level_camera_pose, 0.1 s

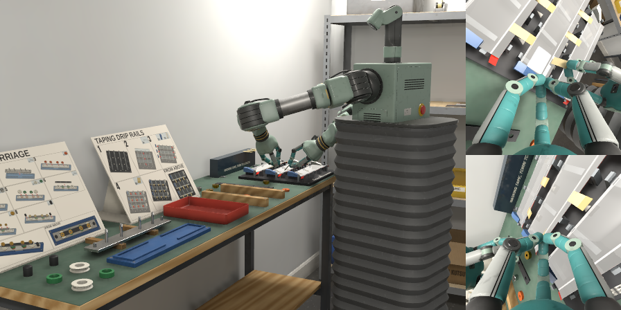R 248 448 2543, -71 58 39, 51 81 -28, 0, tips 0 -8 147, 6 4 146, -7 4 146. L 177 441 2504, 40 80 45, 63 -59 50, 1, tips 0 9 146, 11 2 147, 0 -5 145. Base. Camera 505, 0 16 99, 100 0 0
R562612886429558539551581472000t500500500i500500500m500500500 L544610876540580545563441550001t500500500i500500500m500500500 B500500500

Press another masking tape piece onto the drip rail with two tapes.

Rt500506497i493495496m505497497 L544610876540580545563441550000t500497499i496501498m500502499
